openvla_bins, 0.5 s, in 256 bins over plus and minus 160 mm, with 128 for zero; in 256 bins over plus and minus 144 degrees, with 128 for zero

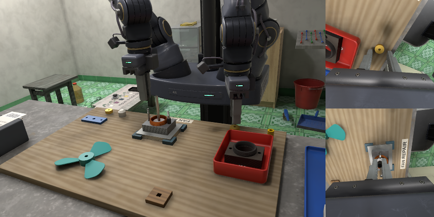R -49 -39 734, 9 92 39, 45 -39 80, 10. L 200 20 717, 9 91 39, 12 -40 91, 35. Base. Camera 386, -9 -91 -40

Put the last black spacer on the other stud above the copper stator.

128 128 129 128 128 128 0 127 128 128 128 128 128 82 128 128 128
